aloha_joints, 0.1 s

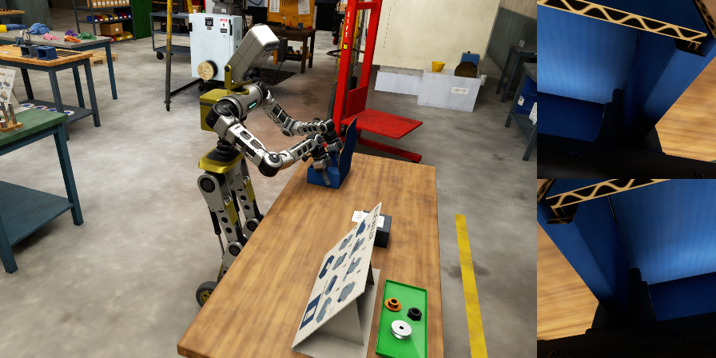R joints 59 13 -74 89 -145 90 72, 510 -13 32, 43 -3 -90, 6 100 0, 9. L joints 30 30 -29 102 29 -88 -153, 525 217 31, 46 -3 -89, 7 100 0, 9. Torso joints 447. Base. Camera 766 -1634 887, -29 84 -47, 94 34 4
[0.517, 0.524, -0.500, 1.783, 0.504, -1.536, -2.664, 0.08, 1.034, 0.225, -1.287, 1.555, -2.528, 1.564, 1.256, 0.08, 0.447, 0.000, 0.000, 0.000]

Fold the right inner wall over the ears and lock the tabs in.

[0.519, 0.521, -0.503, 1.770, 0.507, -1.537, -2.669, 0.00, 1.034, 0.227, -1.296, 1.569, -2.549, 1.555, 1.262, 0.04, 0.446, 0.000, 0.000, 0.000]
